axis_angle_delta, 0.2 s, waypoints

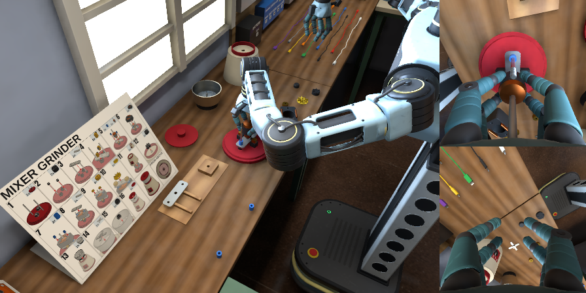R 430 -355 201, 0 0 -100, -83 56 0, 36, tips 19 -26 131, 19 26 131, -19 26 131, -19 -26 131. L 470 165 90, 0 0 -100, 98 -18 0, 20, tips 19 17 131, 19 -19 131, -19 -18 131, -19 18 131. Base. Camera 148 926 815, 35 -62 -70, -87 -49 0

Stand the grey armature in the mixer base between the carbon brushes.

right position: 0.0 0.0 0.0; gripper: 3.6; thumb: 0.0 0.0 0.0; index: 0.0 0.0 0.0; middle: 0.0 0.0 0.0; ring: 0.0 0.0 0.0
left position: 0.1 0.0 -0.7; rotation: -0.14 -0.95 0.30 0.1; gripper: 0.5; thumb: -0.1 -1.1 -0.4; index: 0.2 1.8 -0.7; middle: 0.1 2.0 -0.8; ring: 0.2 -1.9 -0.8
base: 0.0 0.0 0.0
